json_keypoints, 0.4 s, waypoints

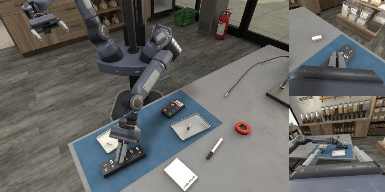R 443 -246 378, 64 74 -22, 75 -66 -3, 110. L 826 93 51, 78 -14 -62, -18 -98 0, 6. Camera 1159 259 701, -73 -12 -68, -12 99 -4
{"right": {"points": [367.1, -334.8, 404.0, 394.4, -203.3, 379.3, 492.5, -288.5, 376.0]}, "left": {"points": [732.9, 109.6, 125.2, 823.7, 80.1, 51.4, 828.2, 105.4, 51.4]}}

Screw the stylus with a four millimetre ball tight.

{"right": {"points": [366.8, -334.1, 404.2, 394.1, -202.7, 379.5, 492.2, -288.0, 376.3]}, "left": {"points": [747.4, 144.3, 124.6, 820.9, 84.2, 50.3, 833.2, 103.6, 50.3]}}
